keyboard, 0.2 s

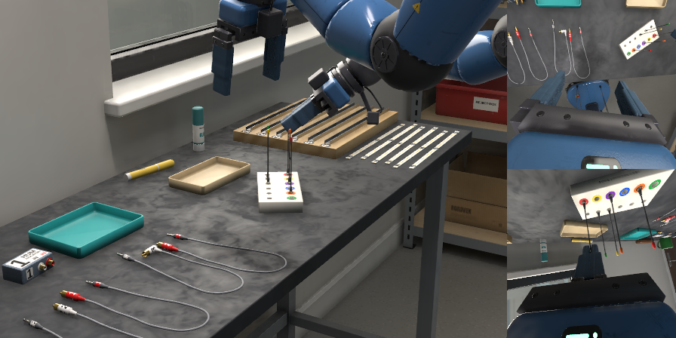R 68 457 1547, -78 63 1, -1 0 -100, 3. L -10 294 1240, -9 98 16, 71 -5 70, 94. Camera 582, 0 33 94, 100 0 0

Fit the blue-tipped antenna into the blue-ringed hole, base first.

R> r9 x2
